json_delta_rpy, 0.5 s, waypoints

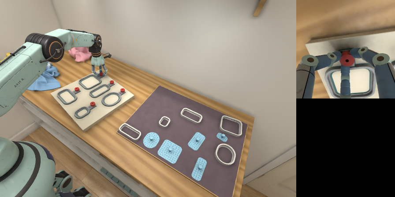R 660 203 869, 0 1 -100, -76 -65 0, 20, tips 0 -17 145, 20 6 146, -14 7 145. Base. Camera 78 -535 1551, 60 34 -72, 53 -85 4

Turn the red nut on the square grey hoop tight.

{"arm": {"position": {"x": 0.9, "y": -3.0, "z": 0.0}, "rotation": {"roll": 0.0, "pitch": 0.0, "yaw": -11.1}, "grip": 0.04, "thumb": {"thumb_x": 0.0, "thumb_y": 15.4, "thumb_z": -7.5}, "index": {"index_x": -25.9, "index_y": -3.0, "index_z": -12.0}, "middle": {"middle_x": 14.9, "middle_y": -10.6, "middle_z": -9.1}}}
